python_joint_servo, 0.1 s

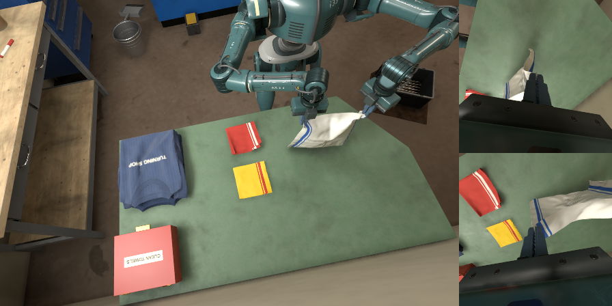R joints 90 31 -76 96 89 -102 71, 477 -117 1069, 5 1 -100, 11 99 1, 2. L joints 100 31 -90 93 96 -94 -7, 489 117 1067, 6 2 -100, 93 36 6, 2. Torso joints 422. Base. Camera 875 -401 1843, -39 -1 -92, 17 98 -8
right.servo_j([1.576, 0.547, -1.329, 1.677, 1.555, -1.785, 1.232])
right.gripper.move(0.002)
left.servo_j([1.749, 0.537, -1.569, 1.624, 1.670, -1.644, -0.118])
left.gripper.move(0.002)
torso.move(0.422)
base.move(0.000, 0.000, 0.000)

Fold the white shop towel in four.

right.servo_j([1.648, 0.531, -1.326, 1.587, 1.562, -1.798, 1.118])
right.gripper.move(0.000)
left.servo_j([1.797, 0.505, -1.537, 1.550, 1.674, -1.682, -0.313])
left.gripper.move(0.000)
